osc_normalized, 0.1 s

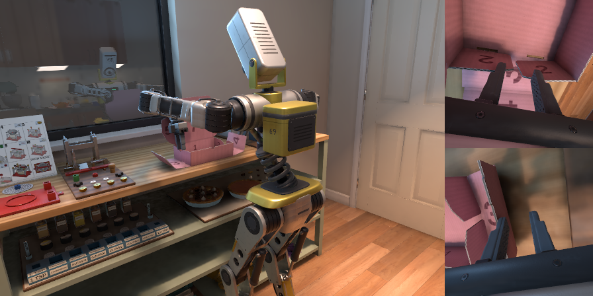R 490 -238 80, 21 30 -93, 0 -95 -31, 29. L 493 137 79, -15 -1 -99, -99 2 15, 36. Base. Camera -765 778 453, 79 -55 -27, -58 -81 -4

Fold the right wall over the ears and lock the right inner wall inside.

[0.005, 0.064, 0.012, 0.001, -0.003, 0.000, -0.14, 0.000, 0.000, 0.000, 0.000, 0.000, 0.000, 0.32, 0.000, 0.000, 0.000]
